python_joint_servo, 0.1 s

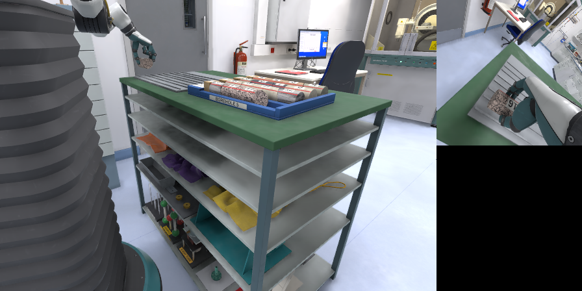R joints 44 -3 52 -36 -81 68, 623 -291 963, 0 1 -100, 43 -90 -1, 42, tips 15 18 124, 23 75 125, 6 75 125, -10 40 60, -21 40 54. Torso joints 453. Base. Camera -643 -343 1060, 88 -23 -41, -25 -97 1
arm.servo_j([0.763, -0.057, 0.903, -0.632, -1.411, 1.186])
arm.gripper.move(0.042)
arm.move_thumb(0.015, 0.018, 0.124)
arm.move_index(0.023, 0.075, 0.125)
arm.move_middle(0.006, 0.075, 0.125)
arm.move_ring(-0.010, 0.040, 0.060)
arm.move_little(-0.021, 0.040, 0.054)
torso.move(0.453)
base.move(0.000, 0.000, 0.000)

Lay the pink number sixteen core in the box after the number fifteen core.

arm.servo_j([0.678, 0.021, 1.205, -0.437, -1.469, 0.831])
arm.gripper.move(0.027)
arm.move_thumb(0.018, 0.054, 0.113)
arm.move_index(0.021, 0.057, 0.121)
arm.move_middle(0.005, 0.057, 0.119)
arm.move_ring(-0.010, 0.041, 0.058)
arm.move_little(-0.021, 0.040, 0.053)
